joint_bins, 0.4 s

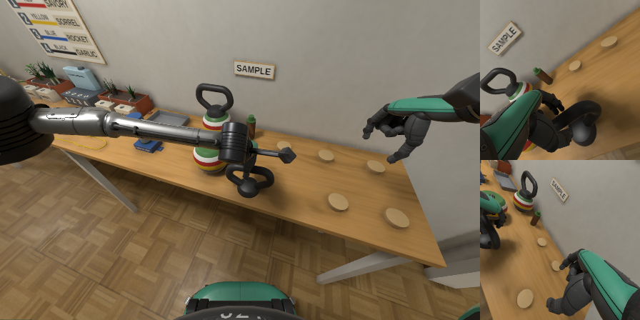R joints 127 98 -103 134 82 -72 28, 403 -310 250, -1 0 -100, 98 17 -1, 41, tips 15 8 124, 15 85 125, 6 44 74, -10 40 66, -21 40 60. L joints 100 27 -105 116 49 -70 86, 453 -26 102, -1 0 -100, -97 23 1, 44, tips 14 -17 125, 23 -76 126, 6 -76 126, -10 -40 66, -21 -39 60. Torso joints 249. Base. Head 0 41. Camera 135 0 500, 67 0 -75, 0 -100 0

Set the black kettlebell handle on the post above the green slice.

128 128 128 128 128 128 128 108 128 128 128 128 128 128 128 128 128 128 128 128 128 128 128 129 127 125 127 127 130 130 102 129 125 128 128 131 128 128 131 128 128 128 128 128 128 128 128 128 128 128 128 128
